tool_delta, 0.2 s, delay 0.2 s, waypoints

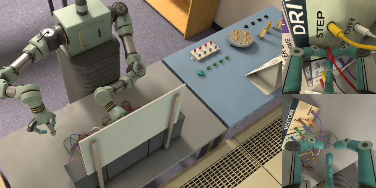R -382 1228 712, 17 97 -19, -66 26 70, 26, tips 0 -21 133, 18 11 132, -18 11 132. L -5 1343 790, 65 42 -63, -65 74 -17, 15, tips 0 16 131, 12 -7 131, -14 -7 131. Base. Camera 2317, 3 79 61, 100 -3 0

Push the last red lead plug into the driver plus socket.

R500501499501499500500t500500499i501499499m501500500 L492497448499499501511t500504501i505497501m495497501 B500500500
